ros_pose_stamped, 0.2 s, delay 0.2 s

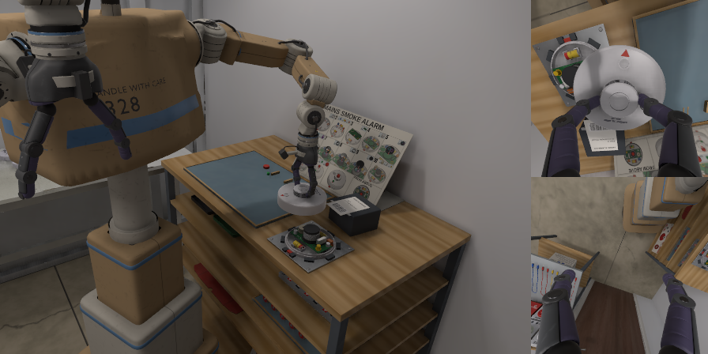R 291 -287 464, 0 0 -100, 0 100 0, 126, tips 0 -74 146, 0 74 147. L 293 401 136, 0 0 -100, -85 53 0, 49, tips 0 33 146, 0 -33 146. Base. Camera 761 -565 707, -47 76 -45, 83 55 5
right_pose: {position: {x: 0.2914, y: -0.2875, z: 0.4638}, orientation: {x: -0.001, y: -1.000, z: 0.000, w: 0.001}}
right_gripper: {position: 0.1261}
right_thumb: {thumb_x: 0.0000, thumb_y: -0.0744, thumb_z: 0.1461}
right_index: {index_x: 0.0000, index_y: 0.0737, index_z: 0.1467}
left_pose: {position: {x: 0.2935, y: 0.4012, z: 0.1363}, orientation: {x: 0.487, y: -0.874, z: -0.001, w: 0.001}}
left_gripper: {position: 0.0489}
left_thumb: {thumb_x: 0.0000, thumb_y: 0.0326, thumb_z: 0.1456}
left_index: {index_x: 0.0000, index_y: -0.0329, index_z: 0.1461}
base: {forward: 0.0000, left: 0.0000, turn_left: 0.000}

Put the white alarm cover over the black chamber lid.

right_pose: {position: {x: 0.2915, y: -0.2889, z: 0.4635}, orientation: {x: -0.001, y: -1.000, z: -0.001, w: 0.001}}
right_index: {index_x: 0.0000, index_y: 0.0736, index_z: 0.1468}
left_pose: {position: {x: 0.3624, y: 0.3371, z: 0.1226}, orientation: {x: 0.627, y: -0.779, z: -0.002, w: -0.002}}
left_gripper: {position: 0.0339}
left_thumb: {thumb_x: 0.0000, thumb_y: 0.0019, thumb_z: 0.1347}
left_index: {index_x: 0.0000, index_y: 0.0120, index_z: 0.1271}
